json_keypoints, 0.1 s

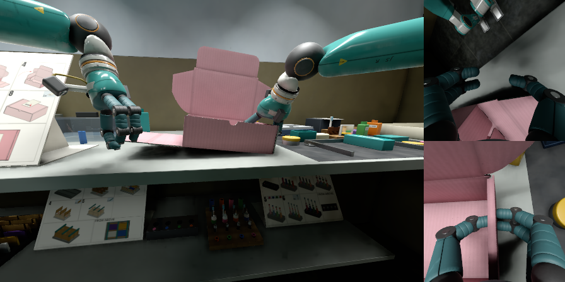R 653 -152 34, 60 19 -78, 12 -98 -15, 4, tips 0 -12 129, 12 9 130, -12 10 130. L 457 178 44, -22 -30 -93, 56 74 -37, 46, tips 0 32 130, 12 -31 130, -12 -31 131. Base. Head 0 12. Camera 182 0 113, 98 0 -20, 0 -100 0
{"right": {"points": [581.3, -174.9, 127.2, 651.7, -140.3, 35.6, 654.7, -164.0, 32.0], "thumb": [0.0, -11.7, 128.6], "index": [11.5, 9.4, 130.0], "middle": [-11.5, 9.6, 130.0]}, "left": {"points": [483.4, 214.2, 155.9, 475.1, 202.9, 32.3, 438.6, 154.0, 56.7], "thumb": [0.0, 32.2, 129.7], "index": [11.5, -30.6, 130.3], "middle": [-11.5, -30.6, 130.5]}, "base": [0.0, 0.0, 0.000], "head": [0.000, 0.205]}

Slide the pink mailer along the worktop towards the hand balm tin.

{"right": {"points": [581.5, -175.2, 127.0, 652.3, -142.1, 35.4, 654.7, -161.7, 32.3], "thumb": [0.0, 0.2, 120.3], "index": [11.5, -2.4, 122.3], "middle": [-11.5, -2.2, 123.1]}, "left": {"points": [481.0, 222.6, 129.7, 471.7, 207.5, 6.5, 439.0, 157.0, 32.7], "thumb": [0.0, 32.0, 129.0], "index": [11.5, -30.1, 130.3], "middle": [-11.5, -30.6, 130.4]}, "base": [0.0, -0.2, 0.000], "head": [0.003, 0.205]}
